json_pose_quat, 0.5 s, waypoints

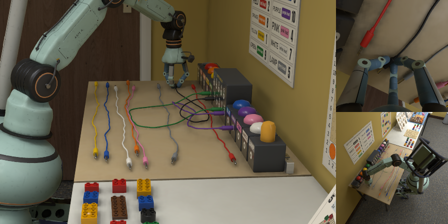R 558 182 753, 4 -2 -100, -98 18 -4, 7, tips 0 -14 145, 8 9 143, -4 8 142. Base. Camera -371 -1710 1292, 41 86 -29, 90 -43 1
{"arm": {"position": [0.558, 0.182, 0.753], "rotation": [0.008, -0.639, 0.768, -0.020], "gripper": 0.007, "thumb": [0.000, -0.014, 0.145], "index": [0.008, 0.009, 0.143], "middle": [-0.004, 0.008, 0.142]}, "base": [0.000, 0.000, 0.000]}

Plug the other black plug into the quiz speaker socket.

{"arm": {"position": [0.561, 0.188, 0.775], "rotation": [0.006, -0.611, 0.792, -0.018], "gripper": 0.015, "thumb": [0.000, 0.011, 0.129], "index": [-0.010, -0.013, 0.125], "middle": [0.006, -0.010, 0.130]}}
